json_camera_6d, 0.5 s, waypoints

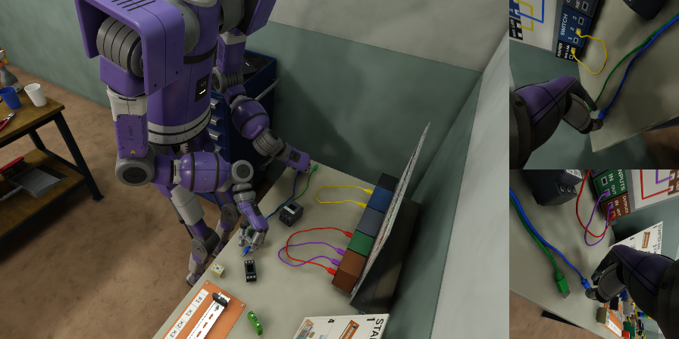R -22 229 952, -36 90 24, 80 43 -41, 10, tips 15 29 124, 15 64 125, 6 44 74, -10 40 66. L 170 -2 1193, 21 22 95, -92 -29 26, 10, tips 15 -29 124, 15 -64 125, 7 -44 75, -10 -40 66. Base. Camera 1526, 2 -71 -70
{"right": {"position": [-0.022, 0.229, 0.952], "rotation": [0.473, -0.042, 0.880, 0.804, 0.429, -0.412], "gripper": 0.010, "thumb": [0.015, 0.029, 0.124], "index": [0.015, 0.064, 0.125], "middle": [0.006, 0.044, 0.074], "ring": [-0.010, 0.040, 0.066]}, "left": {"position": [0.170, -0.002, 1.193], "rotation": [-0.335, 0.932, -0.139, -0.919, -0.292, 0.265], "gripper": 0.010, "thumb": [0.015, -0.029, 0.124], "index": [0.015, -0.064, 0.125], "middle": [0.007, -0.044, 0.075], "ring": [-0.010, -0.040, 0.066]}, "base": [0.000, 0.000, 0.000]}

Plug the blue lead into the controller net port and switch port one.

{"right": {"position": [-0.022, 0.237, 0.960], "rotation": [0.476, -0.042, 0.879, 0.802, 0.431, -0.414], "gripper": 0.010, "thumb": [0.015, 0.029, 0.124], "index": [0.015, 0.064, 0.125], "middle": [0.006, 0.044, 0.074], "ring": [-0.010, 0.040, 0.065]}, "left": {"position": [0.169, 0.006, 1.200], "rotation": [-0.340, 0.930, -0.138, -0.917, -0.295, 0.270], "gripper": 0.010, "thumb": [0.016, -0.029, 0.124], "index": [0.015, -0.064, 0.126], "middle": [0.007, -0.043, 0.075], "ring": [-0.010, -0.041, 0.066]}, "base": [0.000, 0.000, 0.000]}
